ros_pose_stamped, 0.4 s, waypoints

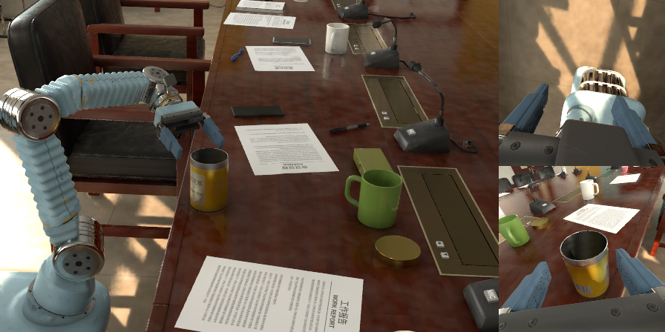R 98 -473 876, -77 -55 -31, -58 81 0, 94. L 424 203 838, 0 0 -100, 0 -100 0, 94. Camera -1200 -589 1483, 89 0 -45, 2 -100 4
right_pose: {position: {x: 0.0980, y: -0.4730, z: 0.8756}, orientation: {x: 0.247, y: -0.771, z: 0.180, w: 0.559}}
right_gripper: {position: 0.0940}
left_pose: {position: {x: 0.4245, y: 0.2027, z: 0.8385}, orientation: {x: -1.000, y: 0.000, z: 0.001, w: 0.000}}
left_gripper: {position: 0.0940}

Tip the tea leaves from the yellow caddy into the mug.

right_pose: {position: {x: 0.0916, y: -0.4763, z: 0.8578}, orientation: {x: 0.235, y: -0.774, z: 0.172, w: 0.562}}
left_pose: {position: {x: 0.4245, y: 0.2026, z: 0.8385}, orientation: {x: -1.000, y: 0.000, z: 0.001, w: 0.000}}
